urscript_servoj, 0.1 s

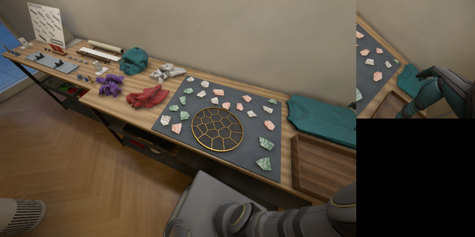R joints 14 3 -15 85 20 60 -34, 483 -156 309, 0 0 -100, 100 0 0, 81, tips 13 -10 103, 18 89 104, 3 90 105. Torso joints 474. Base. Camera 1 194 635, 49 29 -82, 51 -86 0
servoj([0.2412, 0.0587, -0.2579, 1.4843, 0.3550, 1.0418, -0.5868])
rq_move(0)
set_thumb([0.013, -0.010, 0.103])
set_index([0.018, 0.089, 0.104])
set_middle([0.003, 0.090, 0.105])
set_torso([0.474])
set_base([0.000, 0.000, 0.0000])

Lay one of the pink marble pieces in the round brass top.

servoj([0.2408, 0.0582, -0.2577, 1.4847, 0.3541, 1.0413, -0.5861])
set_base([-0.002, 0.057, 0.0191])
